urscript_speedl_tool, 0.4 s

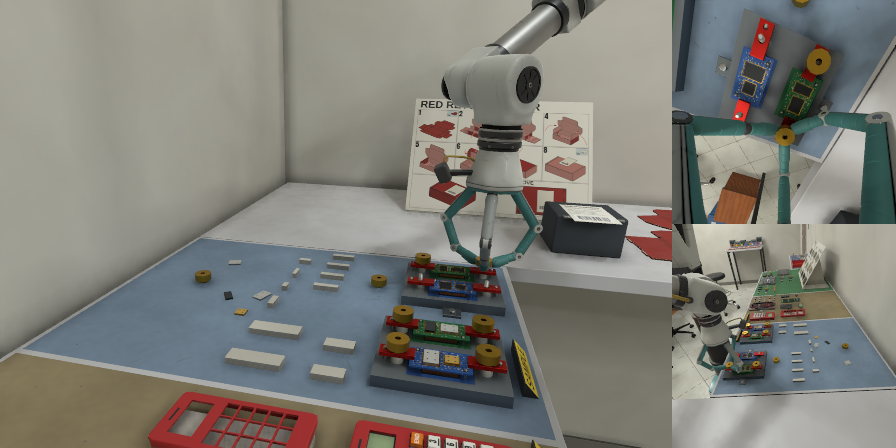R 233 287 639, 0 100 -1, 36 1 93, 19, tips 0 -15 167, 15 8 166, -13 8 166. Base. Camera 298, 0 30 95, 100 -2 0

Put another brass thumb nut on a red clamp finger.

speedl(in_tool([0.001, -0.001, 0.001, 0.00, 0.00, 1.93]), a=5)
rq_move(249)
set_thumb([0.000, 0.000, 0.000])
set_index([0.000, 0.002, 0.002])
set_middle([0.000, 0.000, 0.000])
set_base([0.000, 0.000, 0.000])
